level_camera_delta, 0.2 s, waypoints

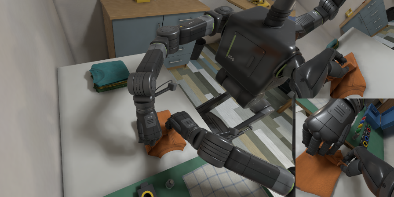R 47 531 266, -7 98 17, 37 18 -91, 3, tips 17 39 123, 20 58 125, 5 57 124, -12 52 122, -27 54 110. L 158 533 305, -11 96 27, 36 29 -89, 3, tips 16 -39 123, 21 -58 126, 4 -57 125, -12 -53 122, -27 -53 109. Base. Camera 1364, 6 77 64, 100 -7 0

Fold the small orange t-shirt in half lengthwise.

R503511493501500501497t500511496i500491497m500496498r500500500l500500500 L502512493501500501497t501486495i499511496m500504498r500501500l500500500 B500500500
